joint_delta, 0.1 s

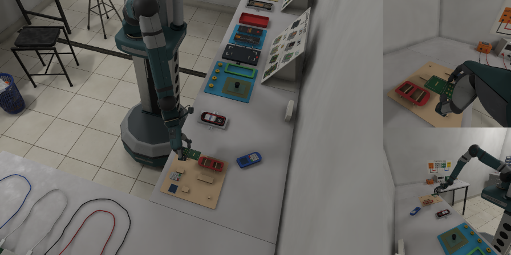R joints -38 52 100 -20 46, 554 433 859, -3 54 -84, 100 5 0, 24, tips 16 20 107, 17 73 108, 6 45 67. Torso joints 661. Base. Camera 1141 627 1863, -58 -18 -80, -31 95 1

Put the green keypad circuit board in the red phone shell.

R500499502499500485t500503499i501496499m500500500 B478500499
